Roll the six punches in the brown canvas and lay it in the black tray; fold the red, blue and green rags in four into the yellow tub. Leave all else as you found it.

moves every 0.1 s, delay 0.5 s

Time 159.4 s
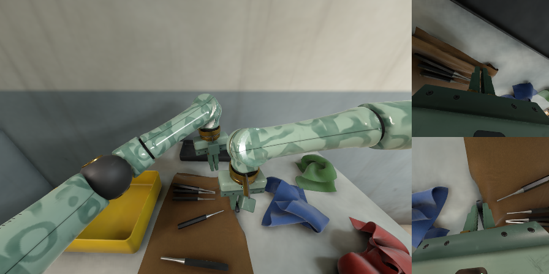C532 R522598309500600500401500490012e589522290 L508590339513598489598489519005e449556298 E500532

hold
L500501499
L501504497
L503509495
L505512494
L505513493500501500500
L504512494
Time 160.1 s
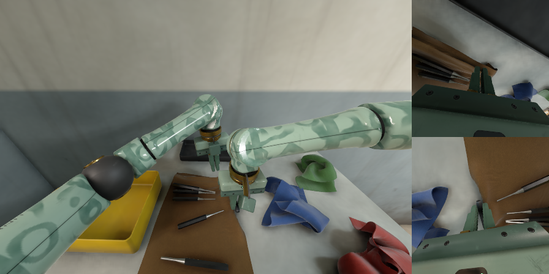C532 R522598309500600500401500490012e589522290 L509591339514598489598489519005e449556298 E500532

L503510495
L503506496501500499500
L502503497
L500501499500500500500
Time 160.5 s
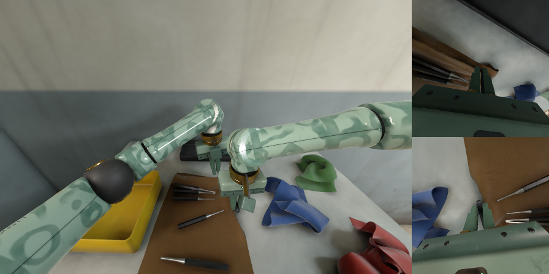C532 R522598309500600500401500490012e589522290 L510594337514598489598489519005e449559298 E500532

hold
hold
hold
L500500499
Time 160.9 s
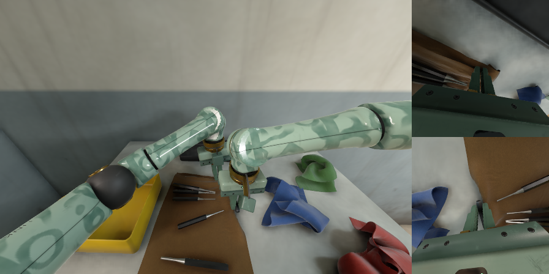C532 R522598309500600500401500490012e589522290 L512599335514598490598488518005e449562297 E500532

L500502499
L500503499
L501503499
L501503499
L501504499
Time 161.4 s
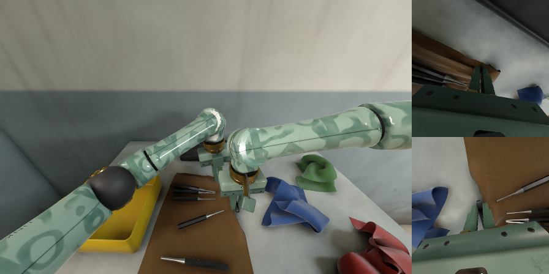C532 R522598309500600500401500490012e589522290 L512599335514598490598488518005e449563297 E500532

R500500500
hold
L500503499
hold
